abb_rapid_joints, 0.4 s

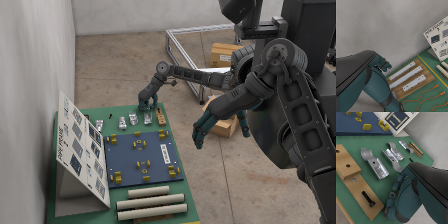R joints -19 40 39 79 75 -71 -65, 347 -646 755, 0 -1 -100, 92 38 0, 10, tips 18 29 106, 18 64 107, 6 43 75, -10 40 67. L joints 120 71 -56 135 108 -110 66, 293 245 1296, 0 0 -100, -100 0 0, 96, tips 15 12 123, 21 -106 124, 4 -106 125, -13 -107 122. Torso joints 338. Base. Camera 549 905 1848, -16 -80 -58, -98 18 2
T_ROB_R: MoveAbsJ [-18.8,39.8,38.8,78.6,75.4,-70.8,-65.5], vmax, fine, tool0;
T_ROB_R: g_MoveTo 9.7;
T_ROB_R: Set_thumb [17.6,29.0,106.3];
T_ROB_R: Set_index [18.1,63.9,107.2];
T_ROB_R: Set_middle [6.2,43.4,74.6];
T_ROB_R: Set_ring [-9.9,40.2,66.5];
T_ROB_L: MoveAbsJ [119.7,71.4,-55.7,135.0,108.4,-110.5,66.4], vmax, fine, tool0;
T_ROB_L: g_MoveTo 96.0;
T_ROB_L: Set_thumb [15.1,12.0,123.1];
T_ROB_L: Set_index [21.1,-105.7,124.2];
T_ROB_L: Set_middle [4.0,-106.3,125.3];
T_ROB_L: Set_ring [-12.5,-106.8,121.6];
Set_torso [338.2];
Set_base [0.0,0.0,0.0];

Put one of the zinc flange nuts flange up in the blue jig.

T_ROB_R: MoveAbsJ [-19.1,39.9,39.0,79.0,75.4,-71.0,-65.0], vmax, fine, tool0;
T_ROB_R: g_MoveTo 10.3;
T_ROB_R: Set_thumb [17.7,29.1,106.1];
T_ROB_R: Set_index [17.8,64.6,108.2];
T_ROB_R: Set_middle [6.1,43.4,74.7];
T_ROB_R: Set_ring [-10.8,40.2,66.2];
Set_base [-0.1,0.0,0.0];
